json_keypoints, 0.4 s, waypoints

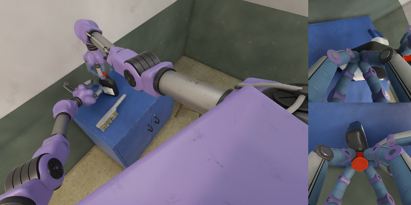R 784 -172 199, 1 0 -100, 42 91 0, 29, tips 0 -24 179, 24 0 179, 0 24 179, -25 0 179. L 799 -115 113, 55 -76 -34, 34 -17 93, 6, tips 0 11 178, 10 -1 177, 1 -14 179, -9 -2 178. Camera 78 -41 839, 47 -33 -82, -57 -82 0
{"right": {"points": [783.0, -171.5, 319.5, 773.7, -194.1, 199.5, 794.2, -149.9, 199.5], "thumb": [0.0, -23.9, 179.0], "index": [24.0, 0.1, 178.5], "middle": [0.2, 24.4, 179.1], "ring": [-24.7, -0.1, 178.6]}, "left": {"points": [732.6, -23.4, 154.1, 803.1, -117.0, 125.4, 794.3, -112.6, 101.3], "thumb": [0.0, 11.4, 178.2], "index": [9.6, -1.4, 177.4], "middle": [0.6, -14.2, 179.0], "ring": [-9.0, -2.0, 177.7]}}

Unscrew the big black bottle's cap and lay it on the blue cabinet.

{"right": {"points": [783.8, -170.1, 317.5, 791.4, -186.6, 197.6, 778.8, -154.2, 197.4], "thumb": [0.0, -15.0, 175.0], "index": [12.8, -1.3, 173.3], "middle": [0.3, 10.6, 172.3], "ring": [-13.0, 1.4, 173.4]}, "left": {"points": [732.7, -24.6, 153.9, 802.2, -117.8, 122.5, 795.4, -114.3, 103.6], "thumb": [0.0, 9.4, 177.1], "index": [7.6, -1.4, 176.4], "middle": [0.6, -10.2, 176.7], "ring": [-7.0, -3.0, 176.7]}}
